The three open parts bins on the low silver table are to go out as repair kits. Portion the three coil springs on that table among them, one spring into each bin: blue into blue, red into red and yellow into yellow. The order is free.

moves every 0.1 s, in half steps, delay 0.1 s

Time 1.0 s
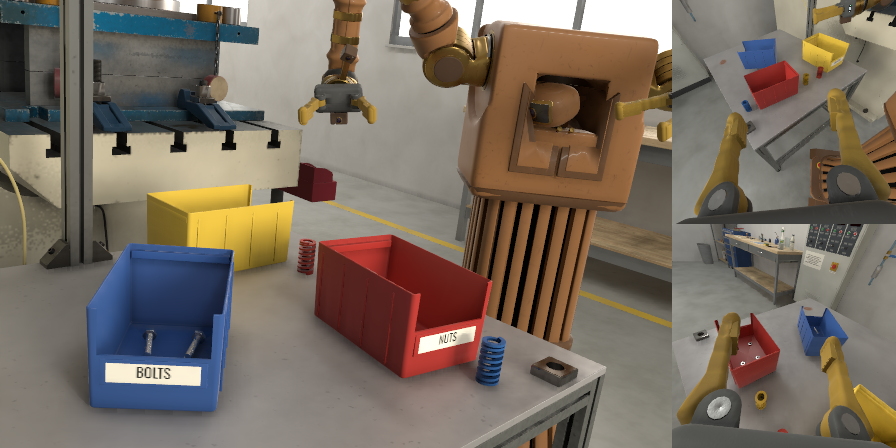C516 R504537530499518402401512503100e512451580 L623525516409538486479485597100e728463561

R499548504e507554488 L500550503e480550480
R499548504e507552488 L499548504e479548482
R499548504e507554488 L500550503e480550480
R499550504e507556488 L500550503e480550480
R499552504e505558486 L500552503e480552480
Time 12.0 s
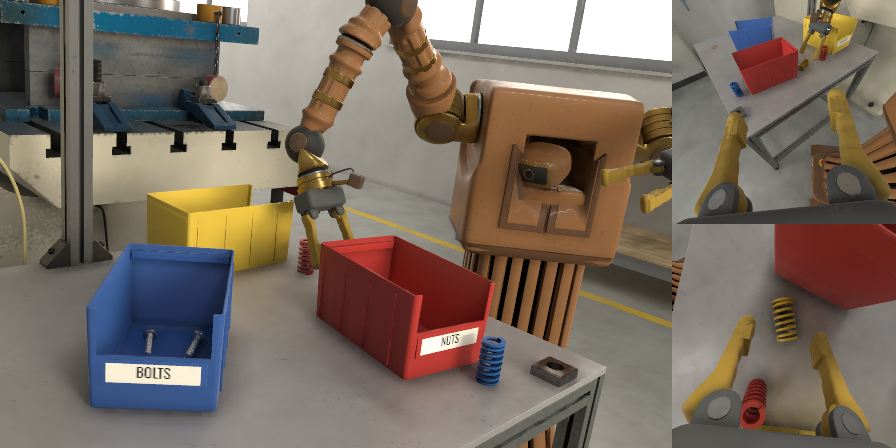C516 R512603526535586464429500430069e522486564 L622553516409539486479485597100e727492562

R519542486
R512528492
R506514498
hold
hold
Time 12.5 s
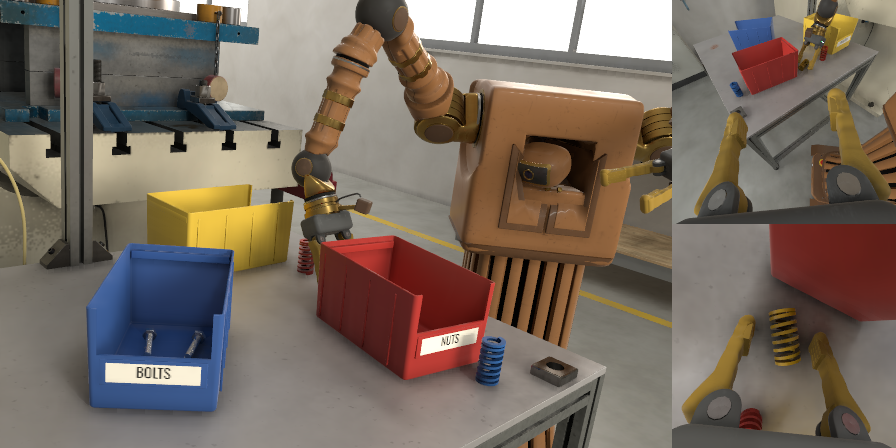C516 R514609523535586464428500430069e519491562 L622553516409538486479485597100e727491562

R501500504500500500460
R500500503500500500460
R500498503500500500460
R500498503500500500460
R500498503499500501461
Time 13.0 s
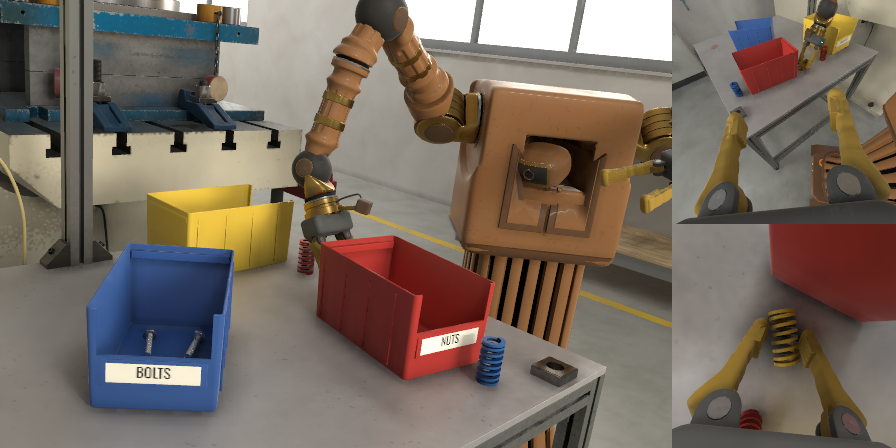C516 R514609523535586464428500430029e519491562 L622553516409538486479485597100e727492562

hold
hold
R498498504500500500500
hold
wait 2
R498476504500512500500e523496487
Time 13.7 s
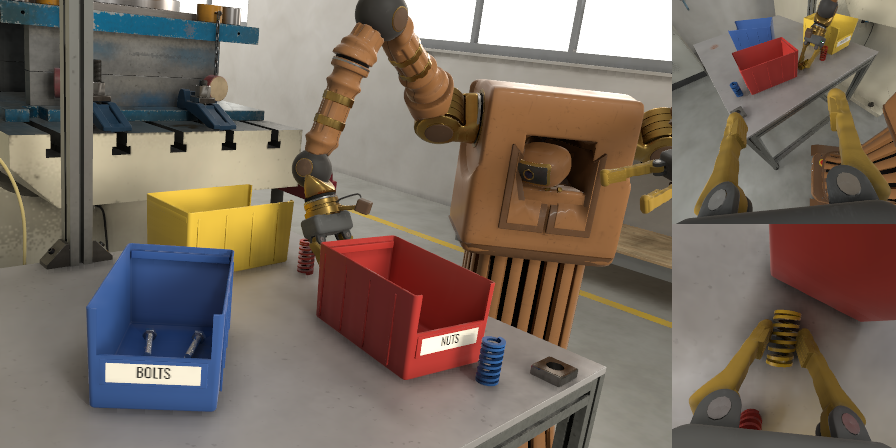C516 R514609523535586464428500430029e519491562 L622553516409538486479485597100e727492562

R497454505500526500500e534476499
R493436507500538500500e542458511
R490432509500542500500e542456517
R484436512500544500500e542458517
R482440513499546499500e540462515
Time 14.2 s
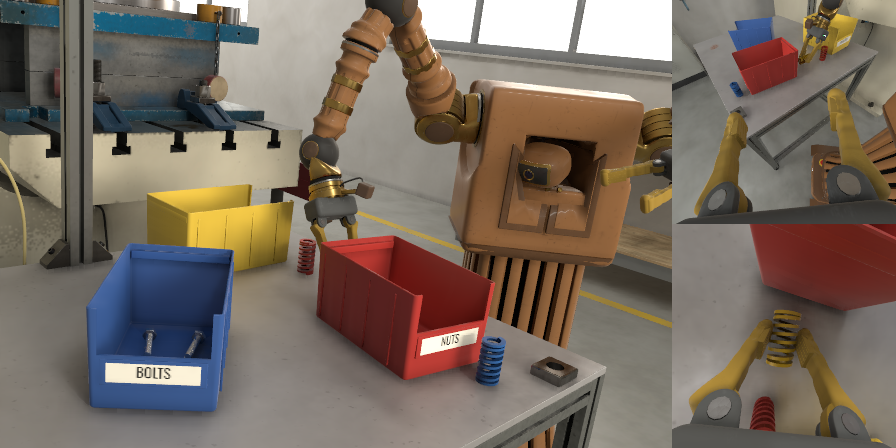C516 R513599524527587457415500447029e525481568 L622553516409538486479485597100e727491562

R481444517499546499500
R478448520500546500500
R476454521500546500500
R473456521500546500500
R473460524500546500500
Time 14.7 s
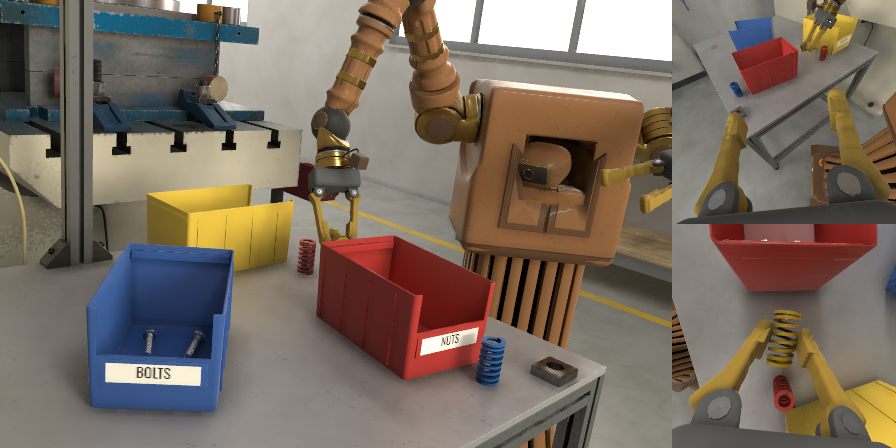C516 R509588527511586451402500478029e532472575 L622553516409538486479485597100e727491562

R470462527500546500500
R469464528500546500500
R467466529500546500500
R467468529500546500500e539494492
R464472532501546501500e548500479
